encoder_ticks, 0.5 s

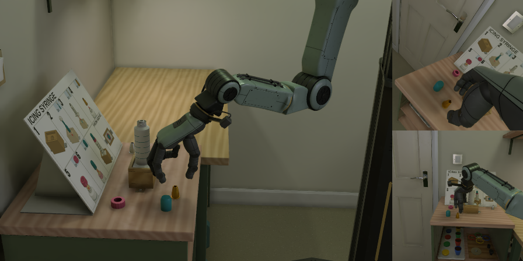R joints -51 7 103 -16 -76 26, 448 395 66, 0 0 -100, 91 42 0, 52, tips 19 20 148, 30 92 150, 8 91 149, -13 49 79. Torso joints 753. Camera 100 1519 703, 23 -89 -40, -97 -26 1
1468,2125,3216,1867,1183,2339,52,19,20,148,30,92,150,8,91,149,-13,49,79,753

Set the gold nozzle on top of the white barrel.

1463,2124,3180,1861,1218,2354,44,19,25,148,30,87,150,8,87,149,-13,49,79,753
